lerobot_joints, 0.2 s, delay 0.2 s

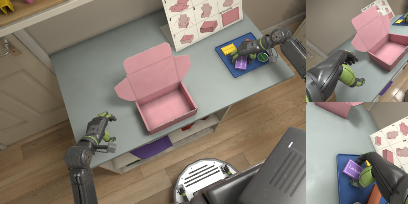R joints 43 50 -33 70 86 -72 -53, 542 -357 874, 0 -1 -100, 59 81 -1, 50, tips 15 16 124, 24 81 125, 6 81 125, -10 43 56, -22 41 51. L joints 9 62 12 115 83 -75 5, 435 332 1028, 4 -28 -96, -93 33 -14, 62, tips 15 -8 124, 21 -85 126, 4 -86 125, -12 -85 121, -27 -88 109. Torso joints 440. Base. Camera 125 211 1867, 38 -7 -92, -40 -91 -9
{"right_j1.pos": 43.2, "right_j2.pos": 49.5, "right_j3.pos": -32.9, "right_j4.pos": 70.1, "right_j5.pos": 85.8, "right_j6.pos": -72.2, "right_j7.pos": -53.3, "right_grip.pos": 52, "right_thumb_x.pos": 15.2, "right_thumb_y.pos": 15.9, "right_thumb_z.pos": 124.1, "right_index_x.pos": 23.6, "right_index_y.pos": 81.0, "right_index_z.pos": 125.4, "right_middle_x.pos": 6.5, "right_middle_y.pos": 80.7, "right_middle_z.pos": 125.0, "right_ring_x.pos": -10.1, "right_ring_y.pos": 42.8, "right_ring_z.pos": 55.8, "right_little_x.pos": -21.8, "right_little_y.pos": 41.4, "right_little_z.pos": 51.2, "left_j1.pos": 9.4, "left_j2.pos": 61.5, "left_j3.pos": 11.8, "left_j4.pos": 114.7, "left_j5.pos": 83.2, "left_j6.pos": -74.6, "left_j7.pos": 5.2, "left_grip.pos": 65, "left_thumb_x.pos": 14.6, "left_thumb_y.pos": -8.3, "left_thumb_z.pos": 124.4, "left_index_x.pos": 21.0, "left_index_y.pos": -85.1, "left_index_z.pos": 125.6, "left_middle_x.pos": 3.7, "left_middle_y.pos": -85.8, "left_middle_z.pos": 125.4, "left_ring_x.pos": -12.2, "left_ring_y.pos": -85.4, "left_ring_z.pos": 121.3, "left_little_x.pos": -27.2, "left_little_y.pos": -88.0, "left_little_z.pos": 109.1, "t1.pos": 439.8, "forward.pos": 0.0, "left.pos": 0.0, "turn_left.pos": 0.0}

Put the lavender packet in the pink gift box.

{"right_j1.pos": 46.5, "right_j2.pos": 51.0, "right_j3.pos": -32.2, "right_j4.pos": 72.9, "right_j5.pos": 86.0, "right_j6.pos": -76.1, "right_j7.pos": -49.6, "right_grip.pos": 36, "right_thumb_x.pos": 15.7, "right_thumb_y.pos": 27.8, "right_thumb_z.pos": 122.6, "right_index_x.pos": 23.2, "right_index_y.pos": 75.3, "right_index_z.pos": 125.0, "right_middle_x.pos": 6.4, "right_middle_y.pos": 74.0, "right_middle_z.pos": 123.9, "right_ring_x.pos": -10.6, "right_ring_y.pos": 43.7, "right_ring_z.pos": 55.3, "right_little_x.pos": -21.1, "right_little_y.pos": 40.6, "right_little_z.pos": 51.7, "left_j1.pos": 9.4, "left_j2.pos": 61.5, "left_j3.pos": 11.7, "left_j4.pos": 114.7, "left_j5.pos": 83.2, "left_j6.pos": -74.6, "left_j7.pos": 5.2, "left_grip.pos": 65, "left_thumb_x.pos": 14.7, "left_thumb_y.pos": -8.1, "left_thumb_z.pos": 124.4, "left_index_x.pos": 21.0, "left_index_y.pos": -85.3, "left_index_z.pos": 125.6, "left_middle_x.pos": 3.7, "left_middle_y.pos": -85.8, "left_middle_z.pos": 125.3, "left_ring_x.pos": -12.1, "left_ring_y.pos": -85.6, "left_ring_z.pos": 121.3, "left_little_x.pos": -27.2, "left_little_y.pos": -87.9, "left_little_z.pos": 109.1, "t1.pos": 439.8, "forward.pos": 0.0, "left.pos": 0.0, "turn_left.pos": 0.0}
